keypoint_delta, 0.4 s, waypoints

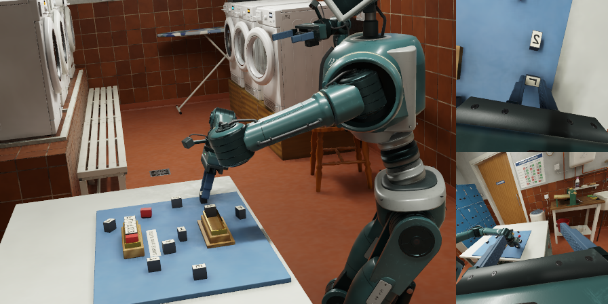R 165 210 2008, -90 9 -43, -43 0 90, 110. L -110 576 1642, -32 95 -5, -17 0 99, 27. Base. Camera 617, -2 27 96, 100 8 0

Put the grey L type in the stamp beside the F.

L500485499505501475496501527 B500500500
